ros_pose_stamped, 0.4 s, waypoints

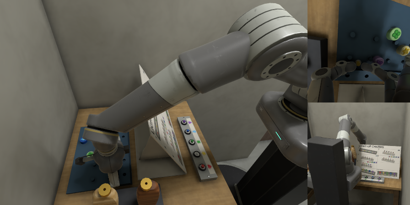R 708 132 837, 4 -13 -99, 33 -93 14, 12, tips 0 -19 158, 30 125 157, 0 16 160, -30 125 157. Base. Camera 559 451 1451, 2 -77 -64, -100 -6 4
pose: {position: {x: 0.7077, y: 0.1319, z: 0.8371}, orientation: {x: 0.983, y: 0.170, z: 0.010, w: 0.070}}
gripper: {position: 0.0122}
thumb: {thumb_x: 0.0000, thumb_y: -0.0191, thumb_z: 0.1577}
index: {index_x: 0.0303, index_y: 0.1247, index_z: 0.1569}
middle: {middle_x: 0.0000, middle_y: 0.0165, middle_z: 0.1601}
ring: {ring_x: -0.0303, ring_y: 0.1246, ring_z: 0.1567}
base: {forward: 0.0000, left: 0.0000, turn_left: 0.000}

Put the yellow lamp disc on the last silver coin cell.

pose: {position: {x: 0.7074, y: 0.1311, z: 0.8357}, orientation: {x: 0.984, y: 0.166, z: 0.008, w: 0.067}}
gripper: {position: 0.0043}
thumb: {thumb_x: 0.0000, thumb_y: -0.0146, thumb_z: 0.1577}
index: {index_x: 0.0303, index_y: 0.1247, index_z: 0.1570}
middle: {middle_x: 0.0000, middle_y: 0.0120, middle_z: 0.1602}
ring: {ring_x: -0.0303, ring_y: 0.1242, ring_z: 0.1572}
base: {forward: 0.0005, left: 0.0000, turn_left: 0.000}
